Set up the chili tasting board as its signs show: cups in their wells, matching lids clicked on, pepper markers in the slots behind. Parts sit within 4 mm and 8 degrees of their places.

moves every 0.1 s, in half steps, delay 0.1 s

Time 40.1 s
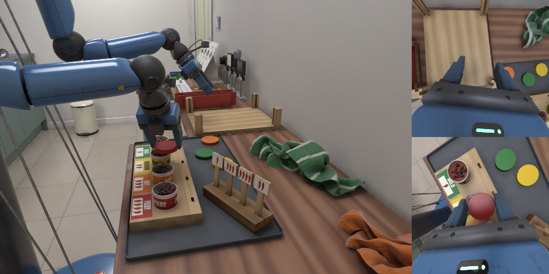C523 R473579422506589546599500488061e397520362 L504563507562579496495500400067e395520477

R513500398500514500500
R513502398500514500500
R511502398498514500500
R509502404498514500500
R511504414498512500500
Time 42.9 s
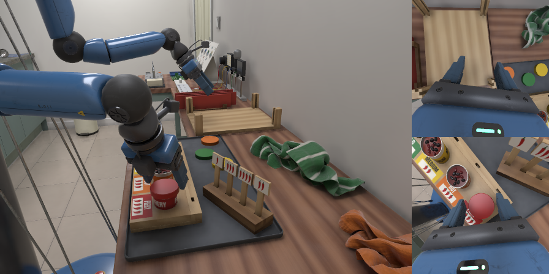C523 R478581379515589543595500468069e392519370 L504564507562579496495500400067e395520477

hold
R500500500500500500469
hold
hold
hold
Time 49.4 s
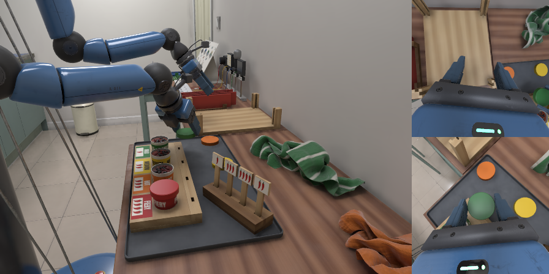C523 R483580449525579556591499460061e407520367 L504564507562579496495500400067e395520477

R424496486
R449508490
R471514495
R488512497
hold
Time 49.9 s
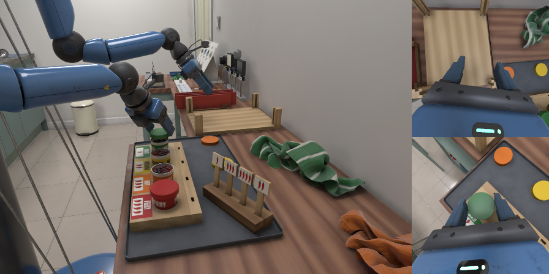C523 R466579446525579556592500460061e397519356 L504563507562579496495500400067e395520477

hold
hold
R500506500
R502512500
R502514502
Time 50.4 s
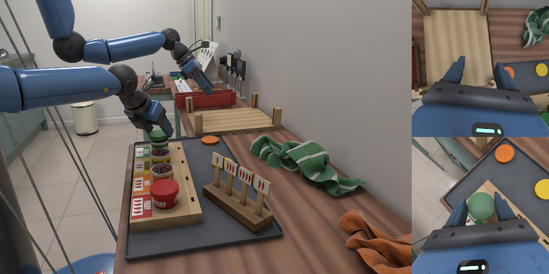C523 R465580446525579556592500460061e397519356 L504564507562579496495500400067e395520477

R500514502
R500510500
hold
hold
hold
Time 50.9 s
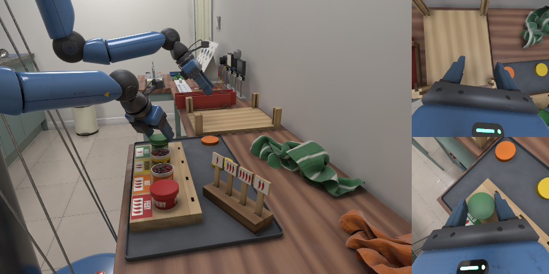C523 R465583446525579557592500460062e397519356 L504563507562579496495500400067e395520477

R500502500500500500508
hold
hold
hold
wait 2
R500490500
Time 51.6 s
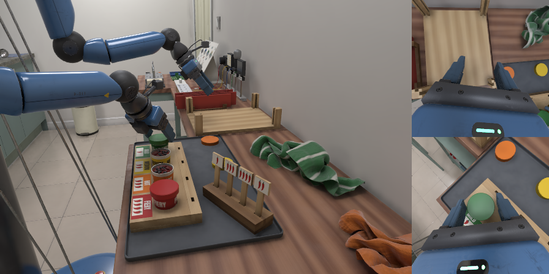C523 R465583446525579557592500460069e397519356 L504564507562579496495500400067e395520477

R498476500
R498476500
R500488500
hold
hold
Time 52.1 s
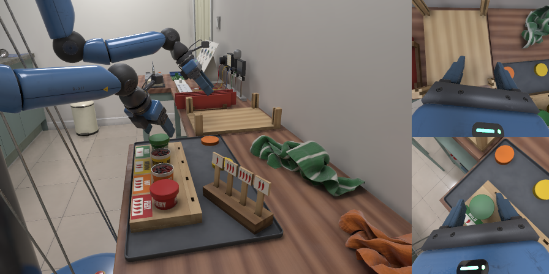C523 R465580446525579557592500460069e397519356 L504563507562579496495500400067e395520477

R500500500500500500469
hold
hold
hold
hold
hold
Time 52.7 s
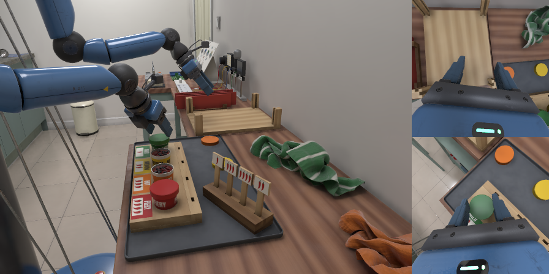C523 R465580446525579557592500460045e397519356 L504563507562579496495500400067e395520477

hold
hold
R500504500
R500512500
R500518500
R500520500
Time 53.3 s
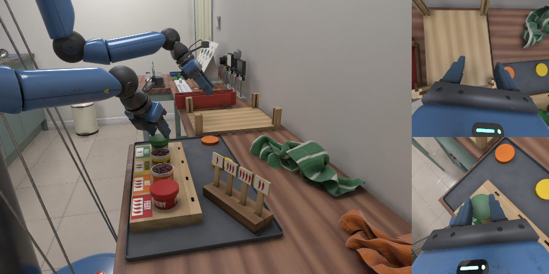C523 R465581447525578557592500460038e397519356 L504563507562579496495500400067e395520477

R498530498
R500536498
R500538498
hold
hold
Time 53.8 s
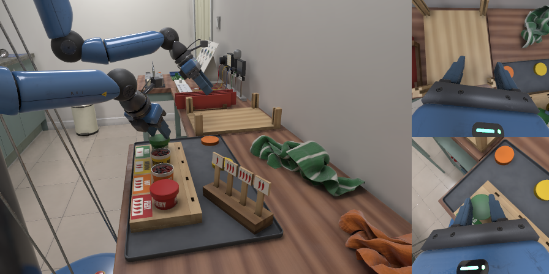C523 R465581446526577559592500460038e397519356 L504563506562578497495500400067e395519477

hold
hold
R500518498
R500498500494500503532
R507484505
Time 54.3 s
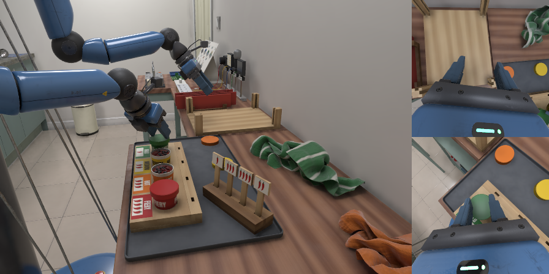C523 R465581446525578558592500460038e397519356 L504563507562579497495500400067e395520477

R517476512498502500500
R539488528500504500500
R559506544502504500500
R575518556502504500500
R581526559500504500500
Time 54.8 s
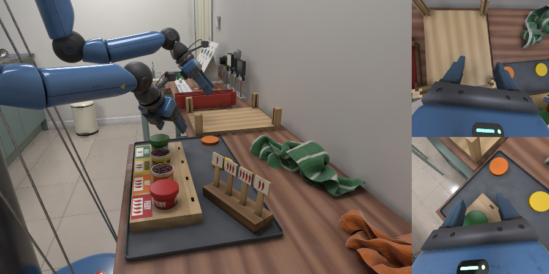C523 R474579452526578557591500458071e403520363 L504563507562579497495500400067e395520477

R583528559502506498500
R581528557502506498500
R574524554502506500500
R568520547
R548516535500504498500
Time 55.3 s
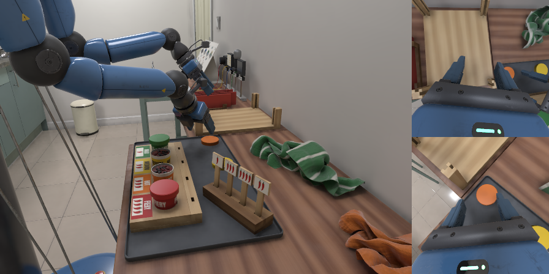C523 R498587470530577557588501453070e423517383 L505564507562579496495500400067e395520477

R531510523
R515506510
hold
hold
hold
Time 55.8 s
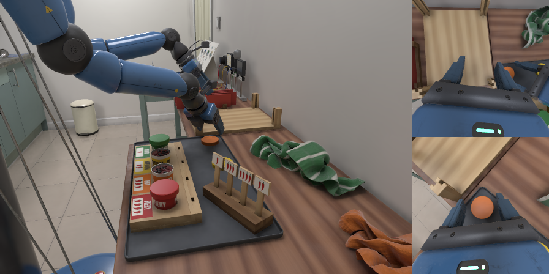C523 R504589474531577556588500452070e432514391 L504564507562579496495500400067e395520477

hold
hold
R500516500
R500532502502500500497
R500536502
R500532500
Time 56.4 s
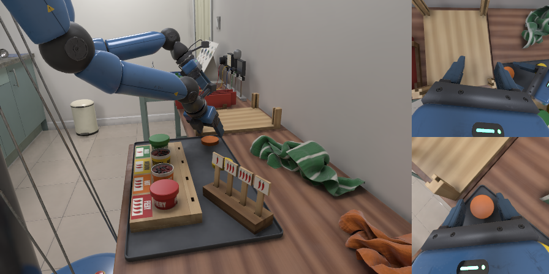C523 R504592474531577556588500452070e433513392 L504563507562579496495500400067e395520477

R498520498
hold
hold
R500500498498500500497
hold
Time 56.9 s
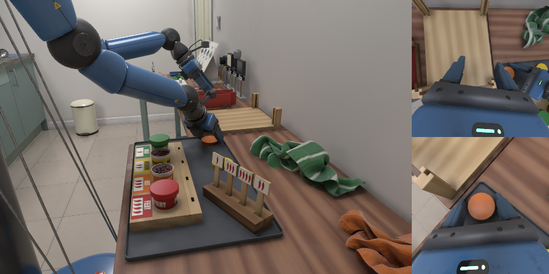C523 R504597474531576557588500452067e435511394 L504563507562579496495500400067e395520477

R500500500500500500497
hold
R500500500500500500497
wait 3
R498484496
R494466487
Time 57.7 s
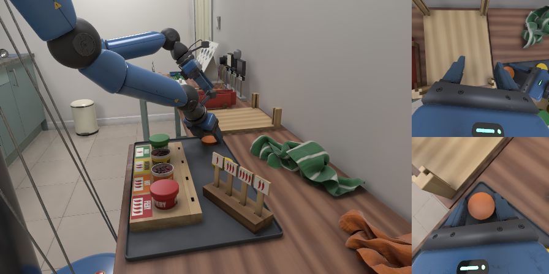C523 R504597474531577556588500452061e436511394 L504563507562579496495500400067e395520477

R484458462500504500500
R473458435500506500500
R466462415502506500500
R463468408502506500500
R461476406500506500500
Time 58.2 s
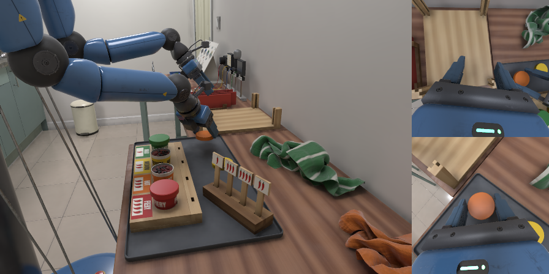C523 R498587461533577555586500449061e421518379 L504564507562579496495500400067e395520477

R461478406500506500500
R461480406500506500500
R461480404500506500500
R461480404500506500500
R461478404500508500500
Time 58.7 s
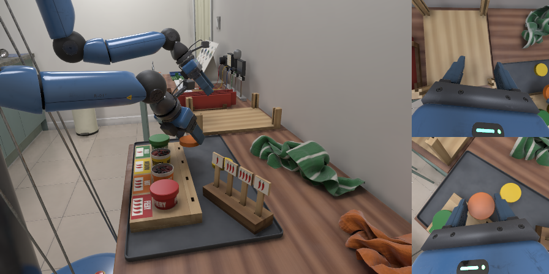C523 R489581438536577553583500445061e400520363 L504564507562579496495500400067e395520477

R461480404500508500500
R461484404500506500500
R466494411500506498500
R469504421500506498500
R478516446498504500500
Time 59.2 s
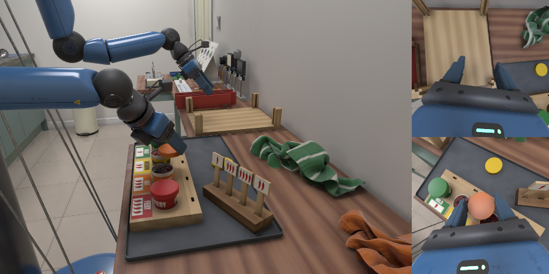C523 R477576409539576551579500439061e378515360 L504563507562579496495500400067e395520477

R489522471
R497516488
R502506496
hold
hold
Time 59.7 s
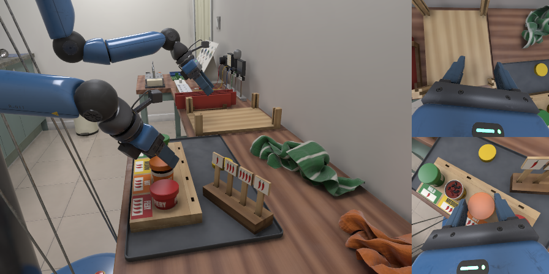C523 R474580401540577550578500438061e374514363 L504564507562579496495500400067e395520477

R498506498
R498512498
R500514500
R500514500
hold
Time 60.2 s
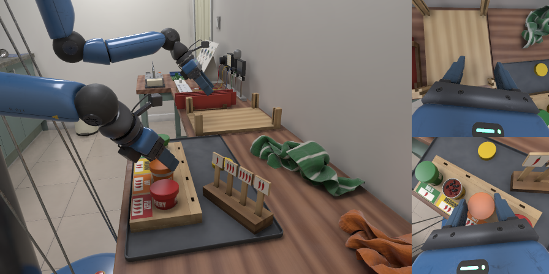C523 R474582401540577550578500437061e374514364 L504563507562579496495500400067e395520477

hold
R500500500
hold
R500500500500500500508
hold
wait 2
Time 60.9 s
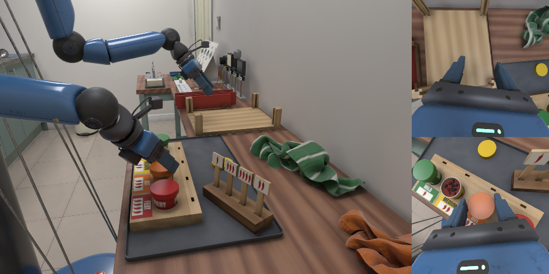C523 R474583401540577550578500438061e374514364 L504563507562579496495500400067e395520477

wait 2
R500498500
R500486500
R500476500
R500482500
hold
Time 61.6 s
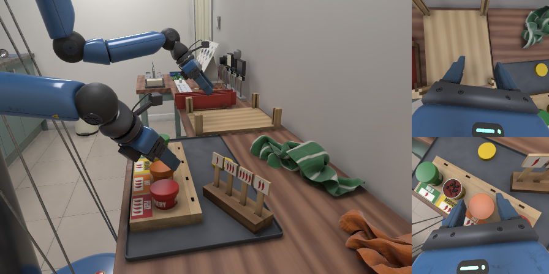C523 R474581401540577550578500437069e374514364 L504563507562579496495500400067e395520477

hold
R500500500500500500469
hold
hold
hold
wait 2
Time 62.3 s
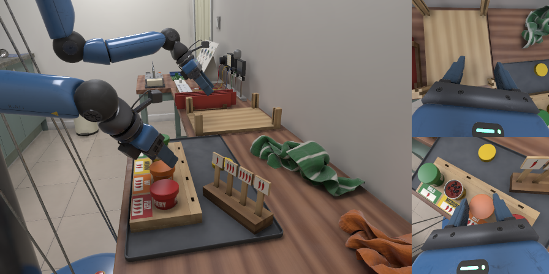C523 R474580401540577550578500438048e374514364 L504563507562579496495500400067e395520477

hold
hold
hold
R500508500
R500516500
R500520500
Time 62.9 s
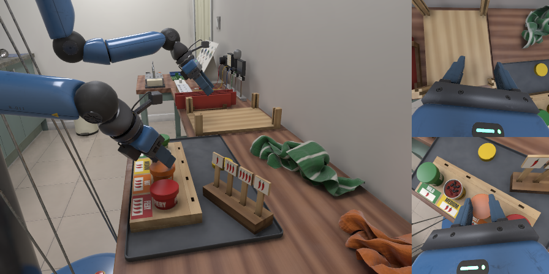C523 R474580401540577550578500438038e374514364 L504563507562579496495500400067e395520477

R498526498
R498534498
R498538498
R498540498
hold
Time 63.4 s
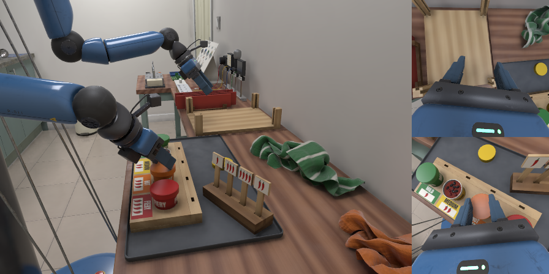C523 R474581401542575551578499437038e374514364 L503563507562578496495500400067e395519477

hold
hold
R498518498
R498498500
R509488509
